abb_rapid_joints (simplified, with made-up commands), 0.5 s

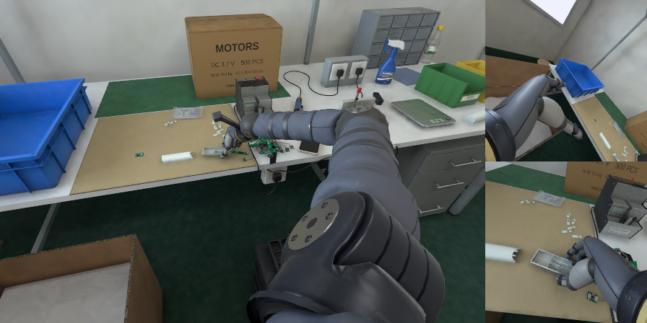R joints 32 81 -54 73 62 -28 75, 534 -652 19, 36 23 -91, 54 -84 0, 22, tips 16 21 124, 15 72 125, 6 44 74, -10 40 66, -21 39 59. L joints 39 14 -42 137 3 -87 114, 492 -21 302, 45 -84 -31, -88 -48 3, 96, tips 15 12 123, 21 -106 124, 4 -106 125, -13 -107 122, -28 -104 102. Torso joints 608. Camera 95 -72 579, 40 -65 -65, -85 -53 0
T_ROB_R: MoveAbsJ [32.5,80.8,-53.6,73.5,61.6,-28.5,75.1], v10, fine, tool0;
T_ROB_R: g_MoveTo 22.5;
T_ROB_R: Set_thumb [15.6,20.5,124.4];
T_ROB_R: Set_index [15.4,72.3,125.2];
T_ROB_R: Set_middle [6.0,43.6,74.3];
T_ROB_R: Set_ring [-9.9,40.0,65.8];
T_ROB_R: Set_little [-21.3,39.0,59.4];
T_ROB_L: MoveAbsJ [38.6,14.3,-41.8,136.9,3.5,-87.1,114.2], v10, fine, tool0;
T_ROB_L: g_MoveTo 96.0;
T_ROB_L: Set_thumb [15.0,12.0,123.1];
T_ROB_L: Set_index [21.1,-105.6,124.2];
T_ROB_L: Set_middle [4.0,-106.2,125.3];
T_ROB_L: Set_ring [-12.6,-106.9,121.5];
T_ROB_L: Set_little [-28.2,-104.4,102.2];
Set_torso [608.1];

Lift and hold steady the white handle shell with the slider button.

T_ROB_R: MoveAbsJ [32.4,80.6,-53.6,73.4,61.4,-28.4,75.2], v10, fine, tool0;
T_ROB_R: g_MoveTo 2.5;
T_ROB_R: Set_thumb [16.4,34.0,121.7];
T_ROB_R: Set_index [16.7,59.1,122.5];
T_ROB_R: Set_middle [6.1,43.6,72.3];
T_ROB_R: Set_ring [-9.9,40.0,63.8];
T_ROB_R: Set_little [-21.4,39.0,57.4];
